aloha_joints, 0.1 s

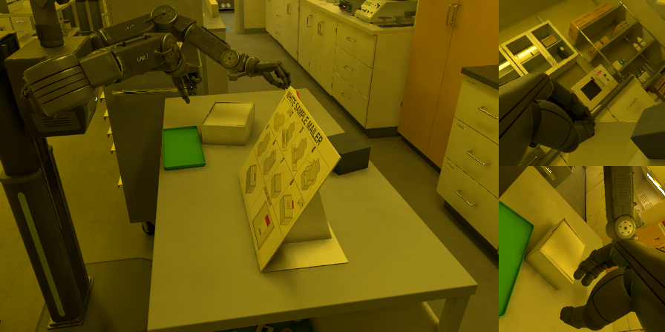R joints 138 65 -120 131 110 -42 -13, 419 -132 242, 24 7 -97, 32 94 15, 34, tips 13 16 105, 19 63 105, 6 63 105, -8 34 55, -18 33 50. L joints 107 19 -126 75 153 19 -34, 725 -8 206, 58 -40 -71, -59 40 -71, 0, tips 13 -35 103, 18 -43 105, 5 -42 105, -8 -36 47, -19 -35 43. Torso joints 695. Base. Camera 414 -1241 621, 13 86 -49, 99 -16 -2
[1.875, 0.332, -2.203, 1.310, 2.663, 0.328, -0.588, 0.00, 0.013, -0.035, 0.103, 0.018, -0.043, 0.105, 0.005, -0.042, 0.105, -0.008, -0.036, 0.047, -0.019, -0.035, 0.043, 2.400, 1.128, -2.100, 2.278, 1.927, -0.727, -0.226, 0.42, 0.013, 0.016, 0.105, 0.019, 0.063, 0.105, 0.006, 0.063, 0.105, -0.008, 0.034, 0.055, -0.018, 0.033, 0.050, 0.695, 0.000, 0.000, 0.000]

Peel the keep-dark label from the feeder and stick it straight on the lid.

[1.875, 0.329, -2.204, 1.307, 2.664, 0.327, -0.588, 0.00, 0.017, -0.060, 0.089, 0.016, -0.028, 0.097, 0.004, -0.029, 0.097, -0.008, -0.036, 0.047, -0.019, -0.035, 0.043, 2.400, 1.130, -2.100, 2.278, 1.927, -0.728, -0.229, 0.42, 0.013, 0.016, 0.105, 0.019, 0.063, 0.105, 0.006, 0.063, 0.105, -0.008, 0.034, 0.055, -0.018, 0.033, 0.050, 0.695, 0.000, 0.000, 0.000]
